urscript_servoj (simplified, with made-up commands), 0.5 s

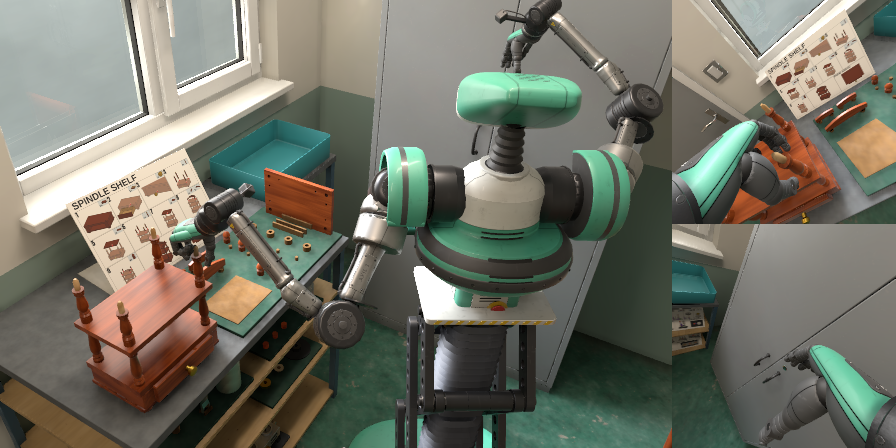R joints 113 37 -74 79 -103 94 -140, 556 -169 570, 0 0 -100, 100 0 0, 96, tips 15 -12 123, 21 106 124, 4 106 125, -13 107 122, -28 104 102. L joints -43 17 97 123 57 -89 5, 39 648 298, 5 1 -100, -52 -85 -3, 39, tips 15 -20 124, 24 -74 125, 6 -74 125, -10 -40 66, -21 -39 60. Torso joints 366. Base. Camera -998 390 1112, 82 -4 -57, -3 -100 3
right: servoj([1.9730, 0.6438, -1.2864, 1.3833, -1.7998, 1.6453, -2.4397])
right: rq_move(0)
right: set_thumb([0.015, -0.012, 0.123])
right: set_index([0.021, 0.106, 0.124])
right: set_middle([0.004, 0.106, 0.125])
right: set_ring([-0.013, 0.107, 0.122])
right: set_little([-0.028, 0.104, 0.102])
left: servoj([-0.7562, 0.2949, 1.6909, 2.1511, 0.9972, -1.5528, 0.0903])
left: rq_move(152)
left: set_thumb([0.015, -0.020, 0.124])
left: set_index([0.024, -0.074, 0.125])
left: set_middle([0.006, -0.074, 0.125])
left: set_ring([-0.010, -0.040, 0.066])
left: set_little([-0.021, -0.039, 0.060])
set_torso([0.366])
set_base([0.000, 0.000, 0.0000])

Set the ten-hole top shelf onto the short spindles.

left: servoj([-0.8044, 0.4257, 1.8201, 2.1313, 1.0775, -1.6837, 0.1483])
left: rq_move(147)
left: set_thumb([0.015, -0.019, 0.124])
left: set_middle([0.006, -0.075, 0.125])
set_base([0.000, 0.000, -0.0003])
